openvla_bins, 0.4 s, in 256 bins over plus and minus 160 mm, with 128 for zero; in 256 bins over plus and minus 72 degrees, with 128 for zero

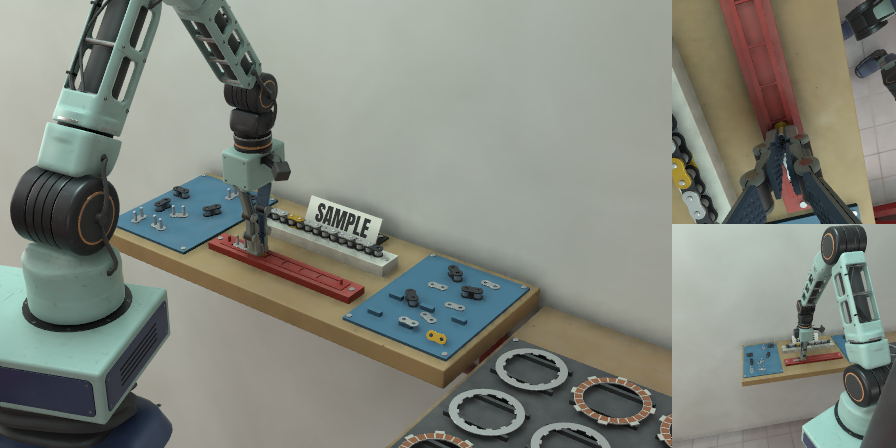R -136 32 1939, 1 88 47, -61 37 -70, 5. Base. Camera 1846, 0 -89 -47

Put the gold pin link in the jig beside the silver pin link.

129 128 128 128 128 128 46 128 128 128
